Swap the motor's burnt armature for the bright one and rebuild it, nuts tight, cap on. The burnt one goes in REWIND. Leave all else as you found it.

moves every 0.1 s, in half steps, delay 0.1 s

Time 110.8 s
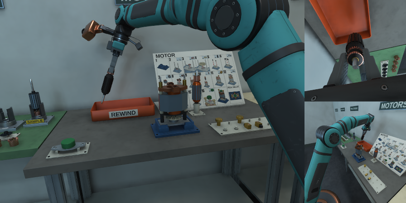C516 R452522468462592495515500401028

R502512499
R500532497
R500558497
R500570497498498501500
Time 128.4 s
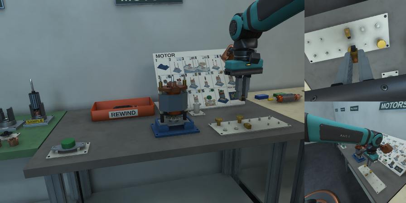C516 R573543419501600500401501483012

R385402518
R381408519
R376418520
R370428522
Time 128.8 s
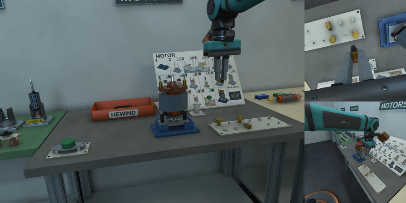C516 R555527423501600500401501483012

R364444524
R360464524
R363498522
R374528519
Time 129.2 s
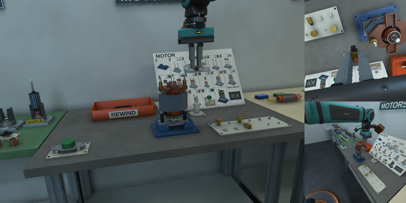C516 R533517427501600500401501483012

R403546516
R434546511
R466532505
hold
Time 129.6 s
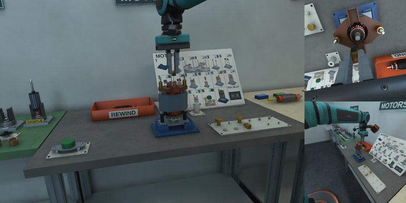C516 R516523430501600500401501483012

hold
hold
R500498500500498500500
hold
hold
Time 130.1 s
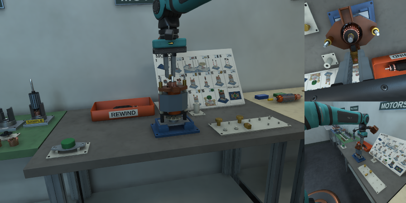C516 R514525430500600500401500483012

hold
R500508497
R502520496
R502528496
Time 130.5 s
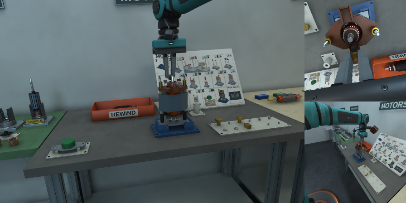C516 R514525430500600500402500482012

R500526497
R500518497
hold
hold
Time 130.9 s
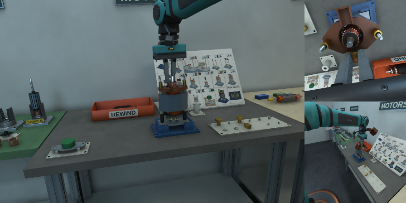C516 R514529430500600500402500482012

hold
hold
R502498499500500500511
hold
hold
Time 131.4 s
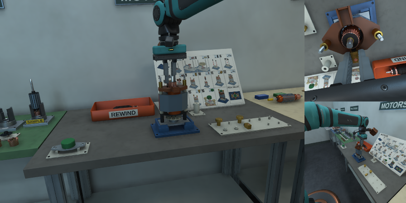C516 R514530430500600500402500482023

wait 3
R500482497
R503466498500502500503
R523446494
R548436488
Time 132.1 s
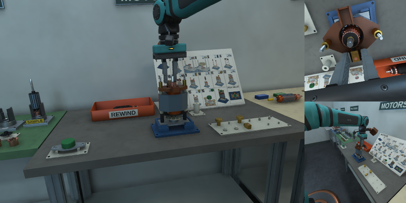C516 R514528430500600500402500483026

R581442479
R608458472
R624486467
R630510468
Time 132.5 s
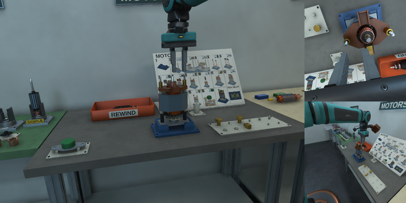C516 R524520428500600500401500483026

R627536468
R623554469
R615570469
R609580471
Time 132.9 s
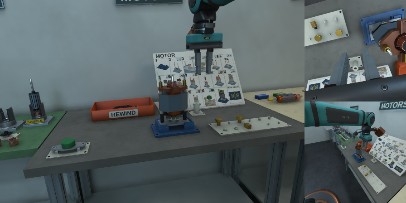C516 R542522423500600500401500483026

R602588474
R597594474
R590600477
R584604477
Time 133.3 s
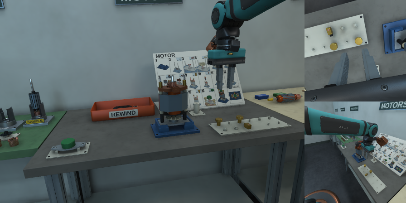C516 R562538419500600500401500483026

R578608478
R572606480
R557588484
R541564488
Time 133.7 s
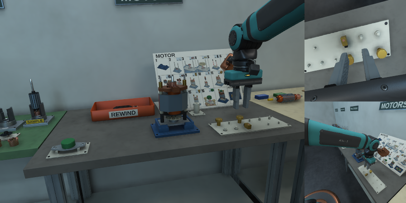C516 R575555415500600500401500483026

R523536491
hold
hold
hold
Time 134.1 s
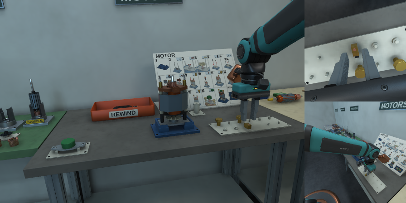C516 R580564414500600500401500483026

hold
R499508498
R499520498501498502500
R499530498
R500530500
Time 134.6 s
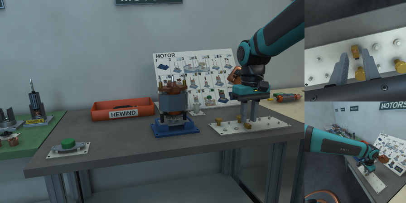C516 R580566414500600500401500483026

R500520497500500500500
hold
hold
R499498498
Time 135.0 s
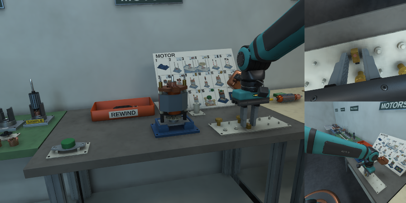C516 R580569414500600500402500482026

R499498498500500500474
hold
hold
hold
hold
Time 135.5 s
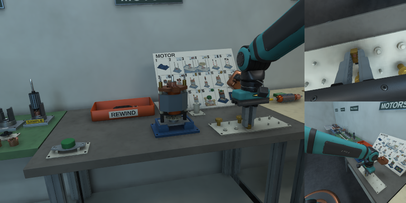C516 R580569414500600500402500482012

hold
R499482498
R492462499
R467432499
R440412499
R413400499
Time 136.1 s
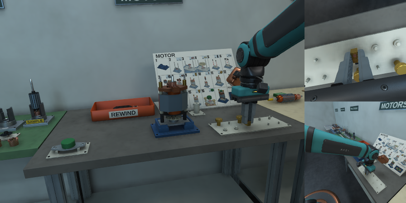C516 R580566414500600500402500483012

R397398497
R386402496
R382406496
R377412497
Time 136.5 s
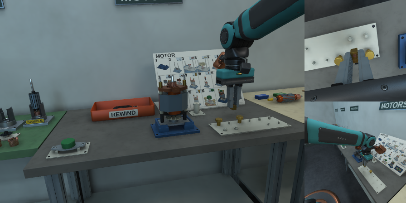C516 R564549414500600500402500482012

R374416497
R370422497
R367426497
R367434497
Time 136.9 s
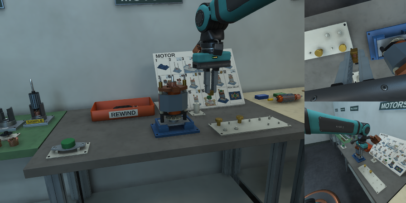C516 R544535414500600500402500482012

R370442497
R390460498
R417474498
R452488498
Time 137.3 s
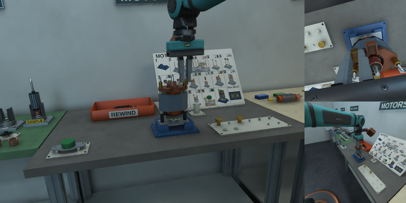C516 R523526414500600500402500482012

hold
hold
hold
hold
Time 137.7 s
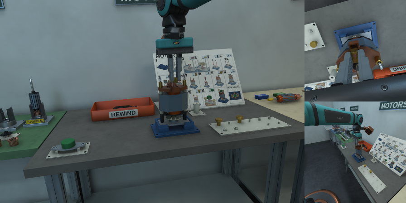C516 R517525414500600500402500482012

R502508499
R502518499
R500526497
R500526497
R500518497
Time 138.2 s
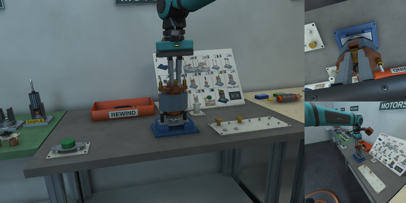C516 R517527414500600500402500482012

hold
R502502499
hold
hold
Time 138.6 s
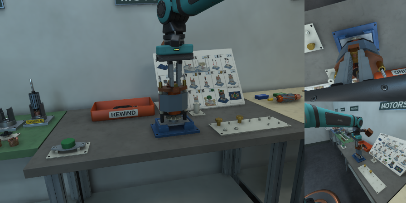C516 R517530414500600500402500482012

R502498499500500500511
hold
hold
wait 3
R500482497500502500500
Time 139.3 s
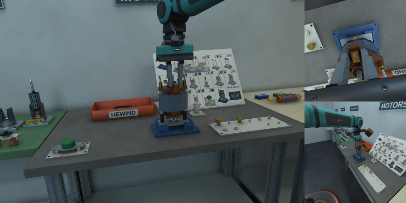C516 R517530414500600500402500482023

R496466498500506500532
R477448492500516500500
R455440485500528500500
R428448478500540500500
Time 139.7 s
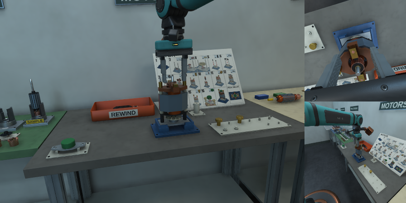C516 R515525414500600500401500487055

R407464473500546500500
R395488470500550500500
R392506469500550500500
R392520469500550500500
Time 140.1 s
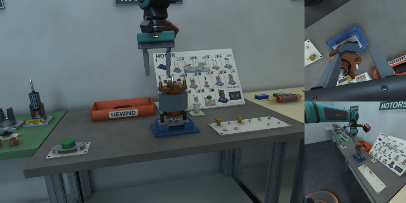C516 R503519410500600500400500509055

R395528470500548500500
R396538469500548500500
R399542469500548500500
R400548471500550503500
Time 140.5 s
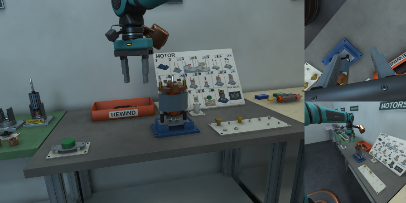C516 R483525405501600500408501539055

R401550472500550503500
R404554473500550503500
R404556473500548500500
R407560473500548500500
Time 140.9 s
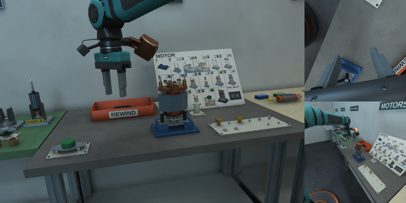C516 R469532401500600500421500561055

R407562473500548500500
R410562474498550501500
R413564474498550501500
R413564474500550503500
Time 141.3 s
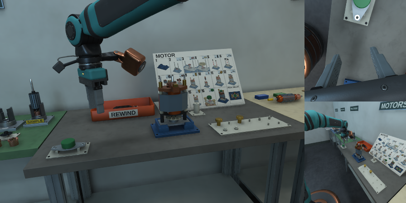C516 R452544396501600500443500582055

R413568474501548502500
R415566475501548502500
R421564476500546500500
R436552482498538501500
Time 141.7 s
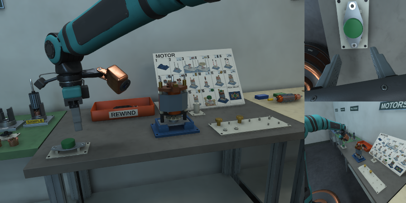C516 R439553393500600501464500593055

R453538487498528501500
R474522491
R489508495
hold
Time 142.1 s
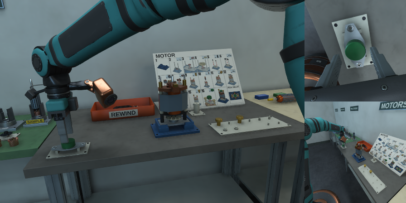C516 R430561390500600500483500598055

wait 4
R503496500
hold
hold
R503506500
R503516500
R503530500
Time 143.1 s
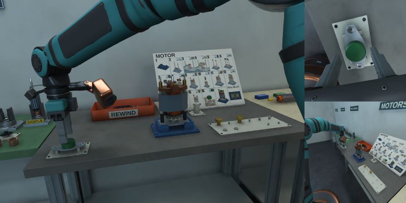C516 R429562390500600500483500598055

R503538500
R503534500
R503526500
hold
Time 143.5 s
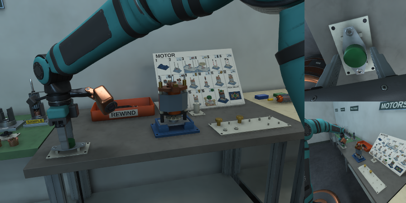C516 R429567391500600500483500598055

R503504500
hold
R502498499500500500460
R502498499500500500460
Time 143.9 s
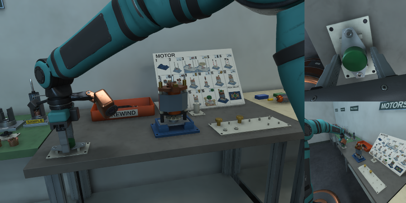C516 R430569391500600500483500598055

R502496499500500500460
R502496499500500500490
R503496498500500500490
R503496498500500500490
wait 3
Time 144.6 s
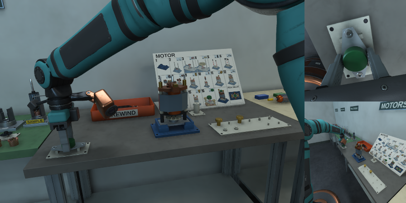C516 R430569391500600500483500598043

hold
R503486500
R504472502
R513450505
R526430509
R545414515
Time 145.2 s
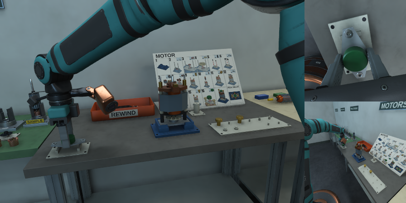C516 R430565391500600500483500598043

R561404520
R572400525
R580402526
R585408530
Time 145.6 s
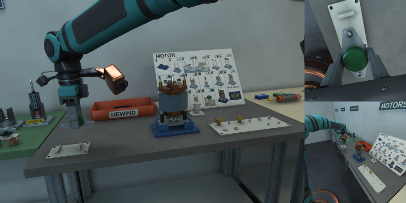C516 R440550394500600500483500598043

R589414532
R593418534
R596422534
R601424534
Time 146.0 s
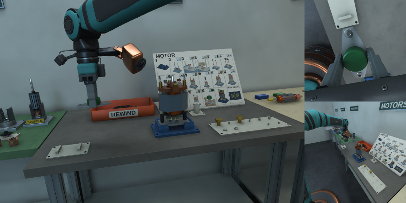C516 R454537400500600500483500598043

R603430534
R606436537
R608442538
R611448538
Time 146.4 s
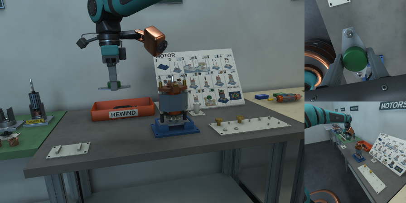C516 R468527405500600500483500598043

R614456539
R616464542
R619474542
R619484542
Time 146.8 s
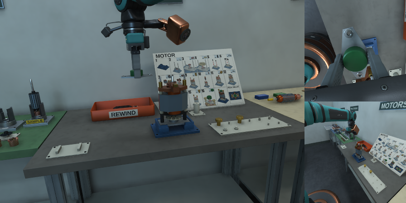C516 R488519412500600500483500598043

R618492541
R611502538
R602510535
R580512526
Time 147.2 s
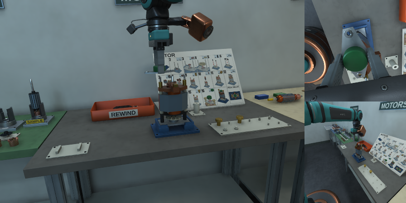C516 R506519419500600499483500598043

R557510518
R531504509
hold
hold
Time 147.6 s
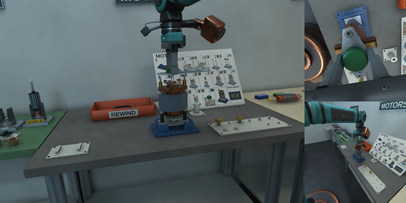C516 R515521422500600500483500598043

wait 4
R500498497
hold
hold
R499506498
R499514498
R499522498
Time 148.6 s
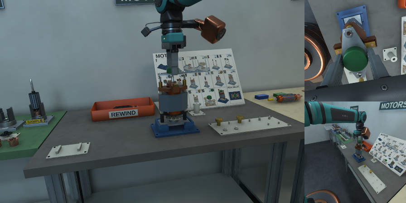C516 R516521422500600500483500598043

R500524497
R500522497
R502520499
R502514499
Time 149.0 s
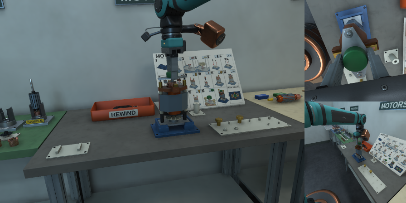C516 R515525422500600500483500598043

hold
hold
hold
R500498497501498502510
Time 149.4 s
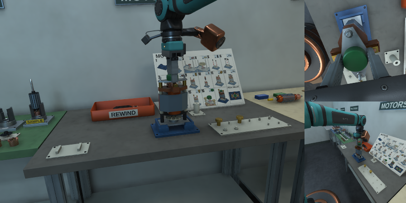C516 R515527422500600500483500598043

hold
hold
R502498499500500500500
R500498500
